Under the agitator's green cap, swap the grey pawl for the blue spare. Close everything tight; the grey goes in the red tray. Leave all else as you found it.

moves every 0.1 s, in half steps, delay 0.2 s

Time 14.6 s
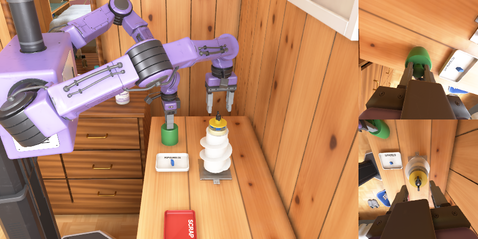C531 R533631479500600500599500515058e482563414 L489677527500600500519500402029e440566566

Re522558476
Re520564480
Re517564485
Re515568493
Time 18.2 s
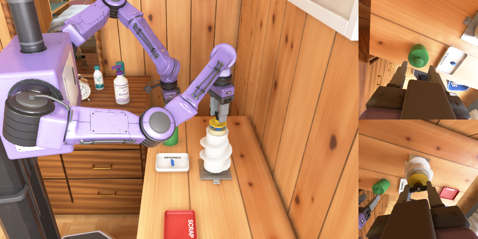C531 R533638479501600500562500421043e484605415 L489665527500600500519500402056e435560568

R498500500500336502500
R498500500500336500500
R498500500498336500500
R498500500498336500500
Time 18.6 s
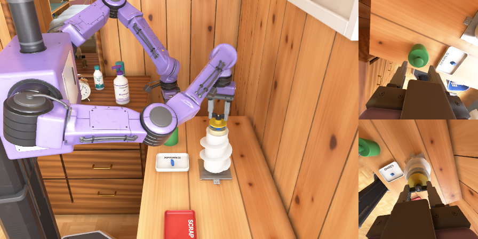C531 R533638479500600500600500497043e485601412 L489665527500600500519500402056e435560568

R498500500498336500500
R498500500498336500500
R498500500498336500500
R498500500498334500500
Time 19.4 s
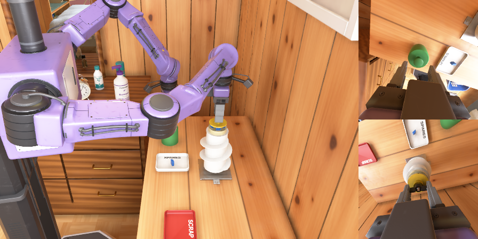C531 R533638479500600501484499599043e487593409 L489665527500600500519500402056e435560568

R498500500500336498500
R500500500500336498500
R500500500500334498500
R500500500500334498500
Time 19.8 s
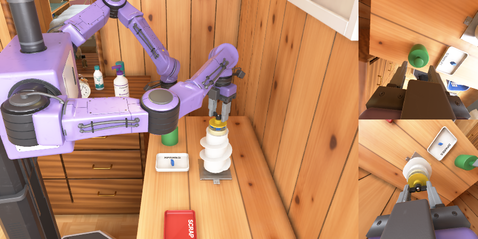C531 R533638479499600500414499551043e488589409 L489665527500600500519500402056e435560568

R500500500500334498500e502484500
R500500500500336498500 Le497506506
R500500500500336498500
R500500500500336500500
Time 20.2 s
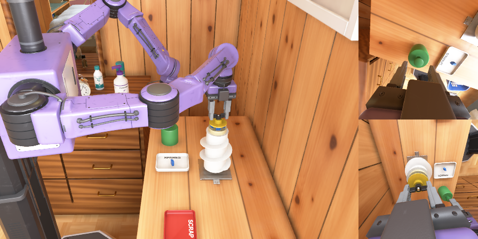C531 R533638479499600500406499465043e488586409 L489665527500600500519500402056e435560568

R500500500502344500500
R500500500502360500500
R500500500502386500500
R500500500502416500500
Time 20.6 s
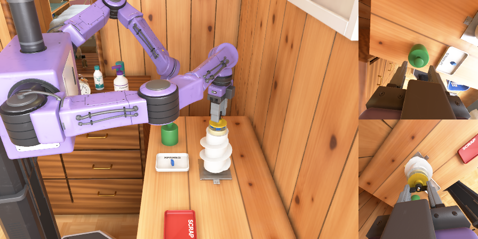C531 R533638479500600499465499406043e488583409 L489665527500600500519500402056e435560568

R500500500502446500500
R500500500502470500500
hold
hold
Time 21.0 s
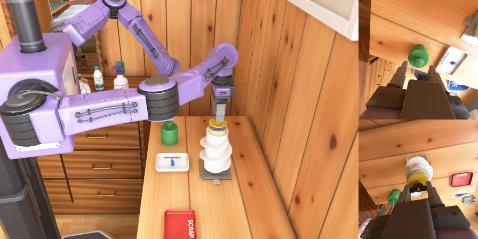C531 R533638479500600499509499400043e487582409 L489665527500600500519500402056e435560568

hold
hold
R500500500502500500512
hold
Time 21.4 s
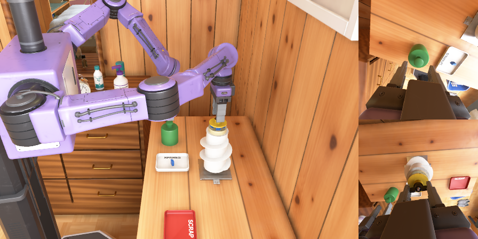C531 R533638479500600499513499401043e487582409 L489665527500600500519500402056e435560568

hold
hold
R500500500500502500500
R500500500500526500500
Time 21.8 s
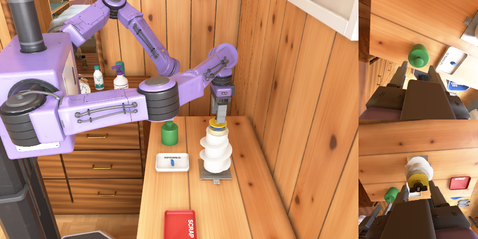C531 R533638479500600500513500401055e488582408 L489665527500600500519500402056e435560568

R500500500500556500500
R500500500500596500500
R500500500500626500500e502518504
R500500500500648500500
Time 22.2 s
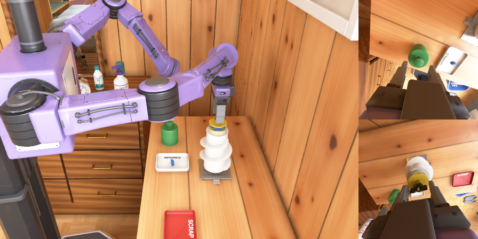C531 R533638479500600500490500401055e488583409 L489665527500600500519500402056e435560568

R498500500500658500500
R500500500500660500500
R500500500500662500500
R500500500500662500500
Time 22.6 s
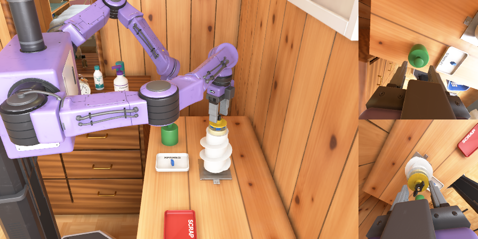C531 R533638479500600500421500438055e488585409 L489665527500600500519500402056e435560568

R498500500500662500500e498524500
R498500500500662500500
R500500500500662498500
R500500500500662498500
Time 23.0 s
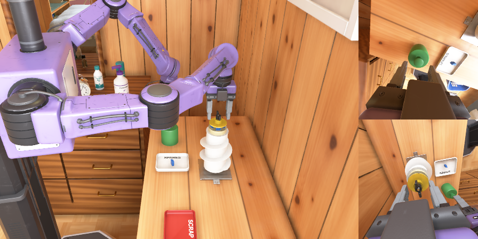C531 R533638479500600500402500520055e488589409 L489665527500600500519500402056e435560568

R500500500500662500500
R500500500500662500500
R500500500500662500500
R500500500500662500500e497528506
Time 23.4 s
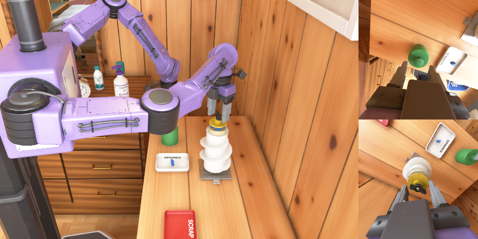C531 R533638479500600500452500588055e487592409 L489665527500600500519500402056e435560568

R500500500500664500500
R500500498500664500500
R500500498500662500500
R500500500500662500500
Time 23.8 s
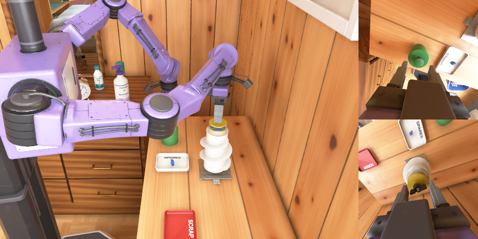C531 R533638479500600500537500593055e487596410 L489665527500600500519500402056e435561568

R498500500500662500500
R500500500500662500500
R500500500498662500500e489526515
R500500500500662500500
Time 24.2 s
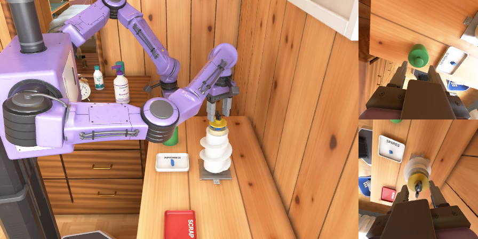C531 R533638479500600500595500532055e486599411 L489665527500600500519500402056e435561568

R500500500500662500500
R498500500500662500500
R500500498500660500500
R500500500500646500500
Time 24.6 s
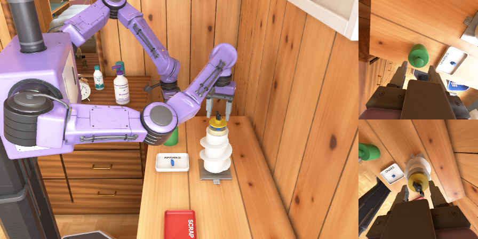C531 R533637479500600500586500448055e485603414 L489665527500600500519500402056e435560568

R500500500500626500500
R500500500500596500500
R498500500500568500500
R500500500500540500500
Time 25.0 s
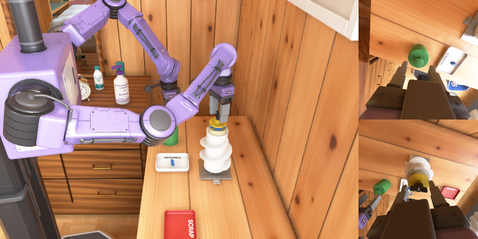C531 R533638479500600500530500405055e483606416 L489665527500600500519500402056e435560568

R500500500500520500460
R500500498500508500460
R500500500500502500460
R498500500500500500490
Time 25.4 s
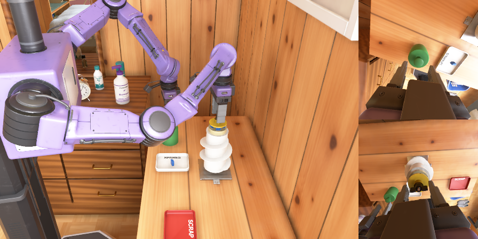C531 R533638479500600500513500401043e483606416 L489665527500600500519500402056e435560568

R498500500500496500490
R498500500500474500490
R498500500500442500500
R498500500500404500500
R498500500500372500500
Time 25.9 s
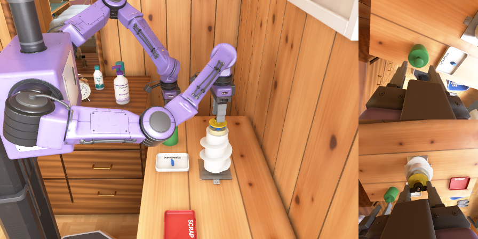C531 R533638479500600500519500402043e483606416 L489665527500600500519500402056e435560568

R498500500500352500500
R498500500500342500500e509482487
R498500500500338500500
R498500500500336500500
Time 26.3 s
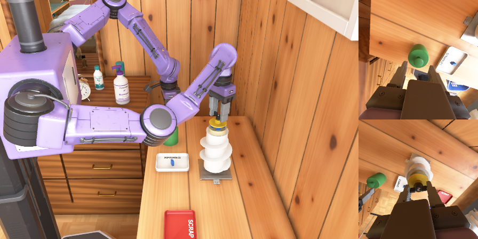C531 R533637479500600500575500433043e485603414 L489665527500600500519500402056e435560568

R498500500500336500500
R498500500500336500500
R498500500498336500500
R500500500498336500500
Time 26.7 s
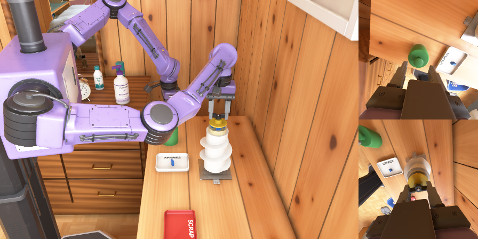C531 R533637479500600500599500514043e486600412 L489665527500600500519500402056e435560568

R500500500498336500500
R500500500498338500500e504478496
R500500500498338500500
R500500500498338500500
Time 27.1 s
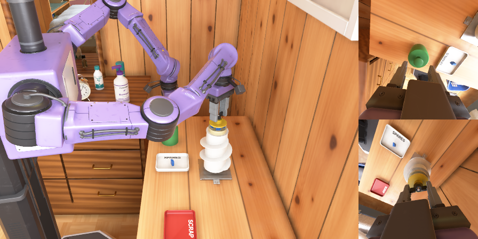C531 R533637479500600500553500585043e487595410 L489665527500600500519500402056e435560568

R500500500498338500500
R500500500498338500500
R500500500498338500500
R500500500500338500500
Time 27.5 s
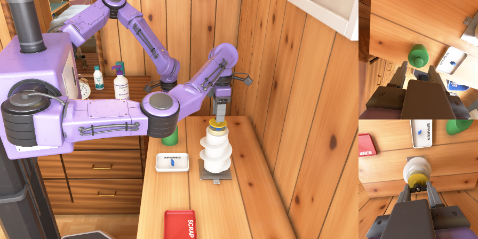C531 R533637479500600500470500595043e487592409 L489665527500600500519500402056e435560568

R500500500500338498500e504482500
R500500502500338498500
R500500502500336498500
R500500502500336498500
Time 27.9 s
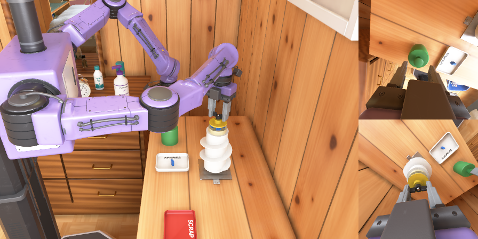C531 R533637479500600500408500538043e488588409 L489665527500600500519500402056e435561568

R500500502500336500500
R500498502500338500500
R500498502500338500500
R498498502500340500500e500490500
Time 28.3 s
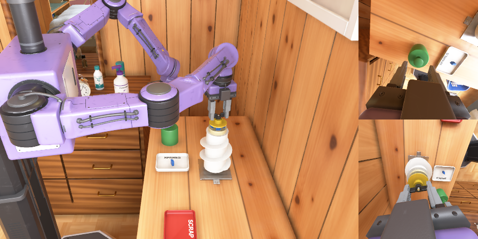C531 R533637479500600500411500454043e488585409 L489665527500600500519500402056e435561568

R498498502500354500500
R498498500500374500500
R498498500500404500500
R498498500500432500500
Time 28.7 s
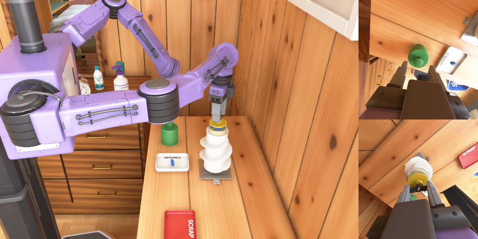C531 R533637479500600500474500403043e488583409 L489665527500600500519500402056e435560568

R498500500500458500500
hold
hold
hold
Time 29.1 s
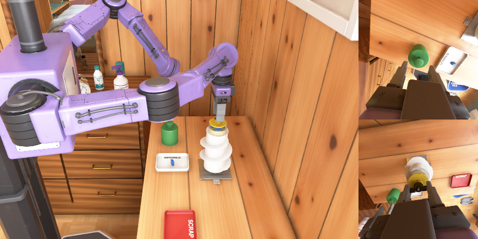C531 R533637479500600500511500401043e488582409 L489665527500600500519500402056e435560568

hold
hold
R498500500500502500512
hold
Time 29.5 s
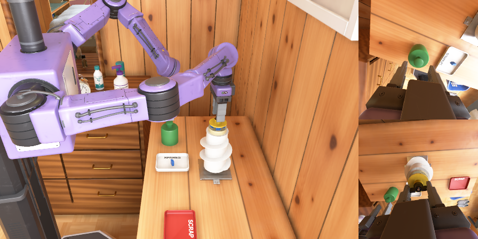C531 R533637479500600500514500401043e488582409 L489665527500600500519500402056e435560568

hold
hold
R502500500500514500500
R502500500500540500500
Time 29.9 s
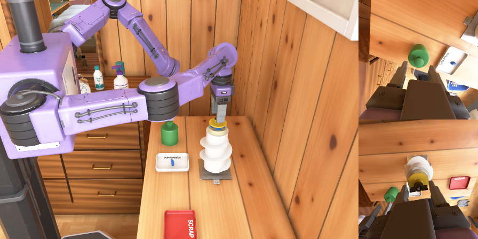C531 R533637479500600500513500401055e488582409 L489665527500600500519500402056e435560568

R500498500500576500500
R500498500500612500500
R498500500502638500500
R500500500502652500500
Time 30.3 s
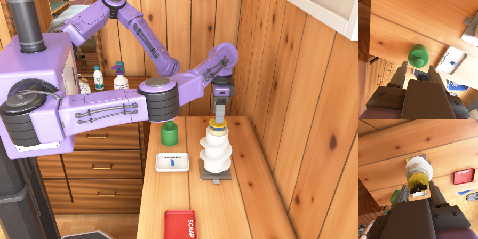C531 R533637479500600500481500402055e487583409 L489665527500600500519500402056e435560568

R500500500500660500500
R500500500500662500500e502522502
R500500500500662500500
R500500500500662500500
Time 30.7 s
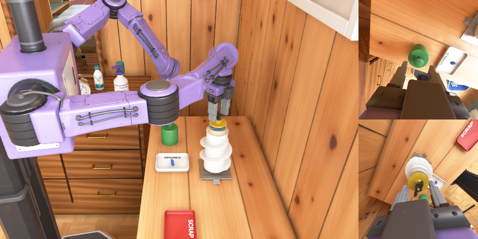C531 R533637479500600500415500447055e488585409 L489665527500600500519500402056e435560568

R500500500500662500500
R500500500500662500500
R500500500500662500500
R500500500500662498500e498526500
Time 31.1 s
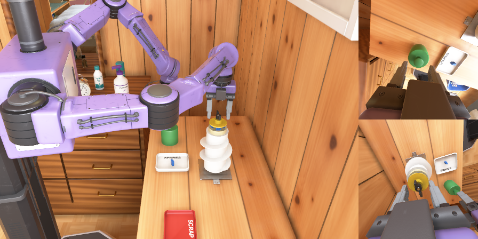C531 R533637479500600500405500531055e488588409 L489665527500600500519500402056e435560568

R498500500500662500500
R498500500500662500500
R500500498500662500500
R500500498498664500500
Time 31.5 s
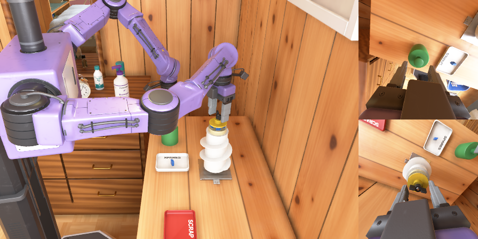C531 R533637479500600500462500592055e487592409 L489665527500600500519500402056e435560568

R500500498498664500500
R500500500500662500500e495526508
R500500500500662500500
R500500500500662500500
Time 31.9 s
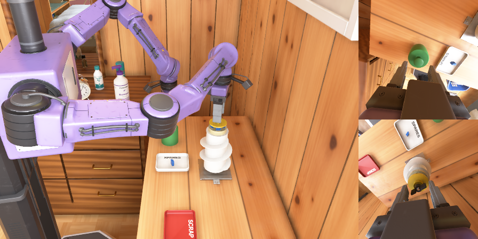C531 R533637479500600500547500588055e487595410 L489665527500600500519500402056e435560568

R500500500500662500500
R498500500500662500500
R500500500500662500500
R500500500500662500500e491528515
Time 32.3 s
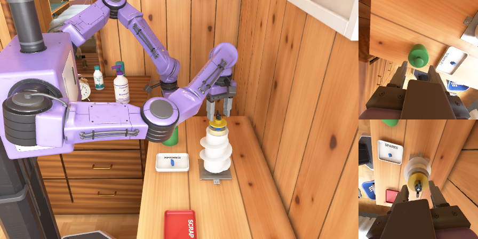C531 R533637479500600500598500522055e486599412 L489665527500600500519500402056e435560568

R500500500500662500500
R498500500500662500500
R500500500500654500500
R498500500500636500500
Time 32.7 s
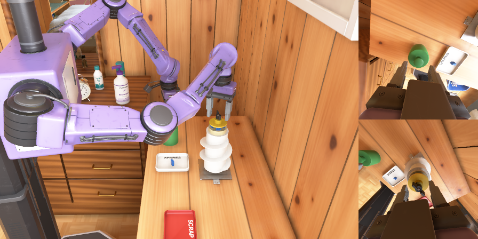C531 R533637479500600500580500439055e485603414 L489665527500600500519500402056e435561568

R500500500500612500500
R500500498500582500500
R500500500500554500500
R500500500
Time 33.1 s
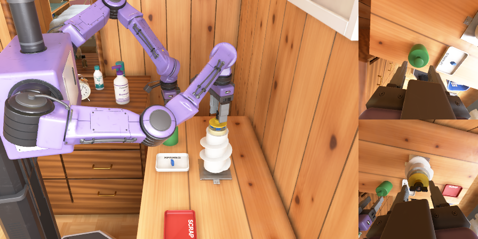C531 R533637479500600500526500403055e483606416 L489665527500600500519500402056e435561568

R500500500500512500460
R500500500500504500460
R500500500500502500460
R498500500500500500490
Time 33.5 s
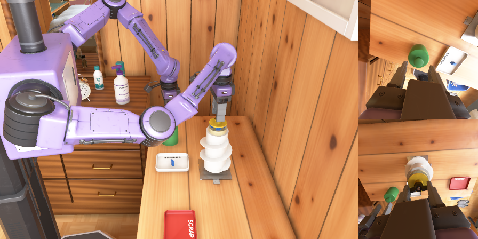C531 R533637479500600500513500401043e483606416 L489665527500600500519500402056e435561568

R498500500500486500490
R498500500500458500490
R498500500500422500500
R498500500500384500500
R498498500500358500500
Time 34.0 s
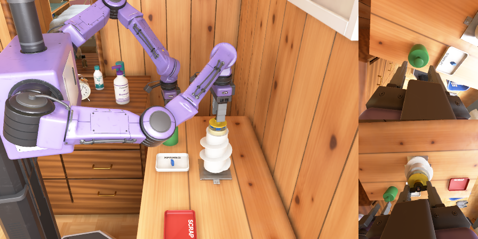C531 R533637479500600500524500403043e484606415 L489665527500600500519500402056e435561568

R498498500500342500500
R498498500500336500500
R498498500498334500500e507476491
R498498500498334500500
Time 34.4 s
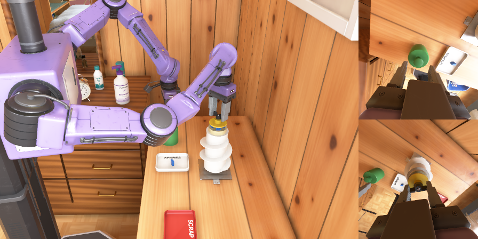C531 R533637479500600500583500444043e485602413 L489665527500600500519500402056e435561568

R498498500500334500500
R498498500500334500500
R500498500500334500500
R500498500500334500500
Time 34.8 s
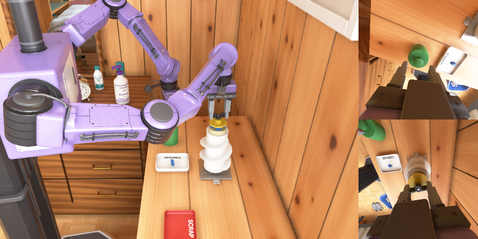C531 R533637479500600500596500529043e486598411 L489665527500600500519500402056e435560568

R500496500500334500500
R500496500500334500500
R500496500500334500500e504476496
R500496500500334500500
